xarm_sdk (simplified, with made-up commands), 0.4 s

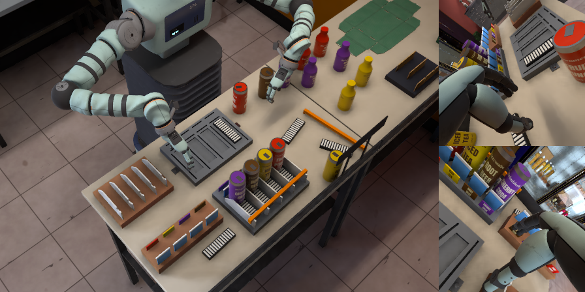R 480 -340 142, -1 0 -100, 100 0 -1, 81, tips 13 -10 103, 18 89 104, 3 90 105. L 497 77 142, -1 1 -100, -27 96 1, 46, tips 13 -9 105, 20 -68 106, 6 -68 106. Base. Camera 1232 -848 1511, -42 38 -82, 67 75 0
right.set_servo_cartesian([480.5, -340.4, 142.2, -179.4, 0.1, 89.9])
right.set_gripper_position(850)
right.move_thumb(12.6, -10.3, 103.3)
right.move_index(17.8, 89.0, 104.3)
right.move_middle(3.4, 89.6, 105.3)
left.set_servo_cartesian([497.0, 77.0, 141.7, 179.6, -0.4, -164.5])
left.set_gripper_position(488)
left.move_thumb(12.6, -9.4, 104.5)
left.move_index(19.9, -68.2, 105.7)
left.move_middle(5.7, -68.3, 105.7)
base.move(0.0, 0.0, 0.0)

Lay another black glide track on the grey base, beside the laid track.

right.set_servo_cartesian([480.1, -340.5, 106.8, -179.4, 0.0, 89.9])
left.set_servo_cartesian([496.3, 76.1, 105.7, 179.6, -0.5, -164.6])
left.set_gripper_position(492)
left.move_thumb(12.5, -9.6, 104.5)
left.move_index(20.0, -68.1, 105.7)
left.move_middle(5.6, -68.5, 105.7)
base.move(0.1, 0.1, 0.0)
